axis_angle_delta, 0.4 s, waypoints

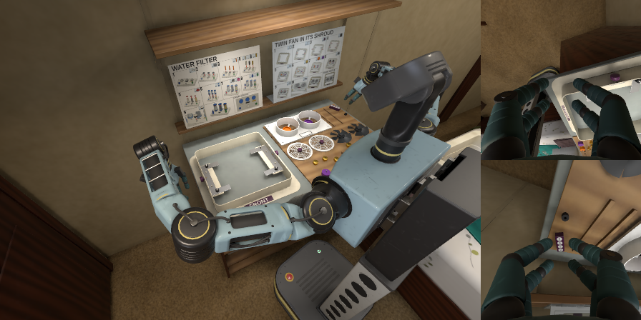R 514 -627 109, 40 6 -92, -14 99 1, 21, tips 18 -19 131, 19 19 131, -19 19 131, -19 -19 131. L 452 443 178, -9 -15 -98, 87 -50 0, 33, tips 18 25 131, 19 -25 131, -19 -25 131, -19 25 131. Base. Camera -83 516 828, 59 -37 -72, -58 -81 -6

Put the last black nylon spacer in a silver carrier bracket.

right position: 0.4 0.8 -3.4; gripper: 2.2; index: 0.0 0.0 0.0; middle: 0.0 0.1 0.0; ring: 0.0 0.0 0.0
left position: 0.0 0.1 0.0; gripper: 3.3; index: 0.0 0.0 0.0; middle: 0.0 0.0 0.0; ring: 0.0 0.0 0.0
base: 0.0 0.0 0.0
